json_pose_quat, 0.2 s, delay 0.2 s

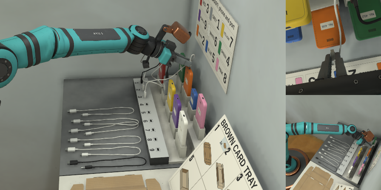R 975 -79 226, 74 -51 -45, 57 82 0, 11. Base. Camera -72 -940 976, 57 60 -56, 74 -67 3
{"arm": {"position": [0.975, -0.079, 0.226], "rotation": [0.502, 0.253, 0.812, -0.156], "gripper": 0.011}, "base": [0.000, 0.000, 0.000]}

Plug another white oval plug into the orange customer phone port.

{"arm": {"position": [0.975, -0.079, 0.214], "gripper": 0.000}}
